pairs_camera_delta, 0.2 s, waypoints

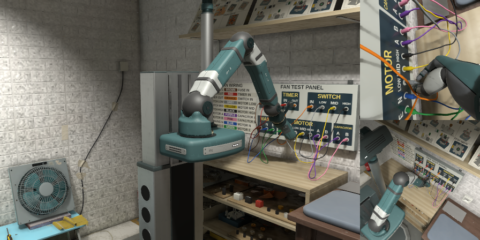R 564 70 1640, 40 15 90, 37 87 -32, 8, tips 15 31 124, 15 63 126, 6 44 74. Base. Camera 457, -1 -99 -14

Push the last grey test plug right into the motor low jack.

position x=+1 y=+0 z=+0 rotation rx=-0.1 ry=+0.1 rz=+0.0 grip=-8 thumb thumb_x=+0 thumb_y=+5 thumb_z=+0 index index_x=+0 index_y=-6 index_z=+0 middle middle_x=+0 middle_y=+0 middle_z=-1 | base forward=+0 left=+0 turn_left=+0.0
